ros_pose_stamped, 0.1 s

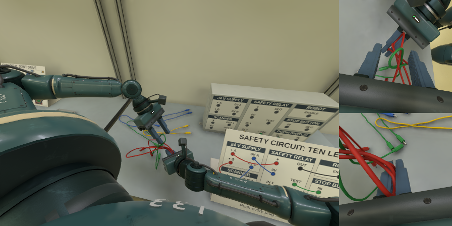R 344 243 93, 36 76 -54, 90 -44 -1, 4. L 330 260 206, 8 -56 -82, -99 -14 -1, 44. Base. Head 37 40. Camera 97 52 584, 61 46 -64, 61 -80 0
right_pose: {position: {x: 0.3443, y: 0.2431, z: 0.0928}, orientation: {x: -0.747, y: -0.464, z: -0.402, w: 0.257}}
right_gripper: {position: 0.0036}
left_pose: {position: {x: 0.3305, y: 0.2601, z: 0.2063}, orientation: {x: 0.720, y: -0.628, z: 0.225, w: 0.193}}
left_gripper: {position: 0.0444}
base: {forward: 0.0000, left: 0.0000, turn_left: 0.000}
head: {pan: 0.650, tilt: 0.699}

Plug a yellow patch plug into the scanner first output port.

right_pose: {position: {x: 0.3441, y: 0.2430, z: 0.0929}, orientation: {x: -0.746, y: -0.464, z: -0.402, w: 0.257}}
right_gripper: {position: 0.0004}
left_pose: {position: {x: 0.3316, y: 0.2569, z: 0.2012}, orientation: {x: 0.720, y: -0.627, z: 0.225, w: 0.192}}
head: {pan: 0.649, tilt: 0.699}
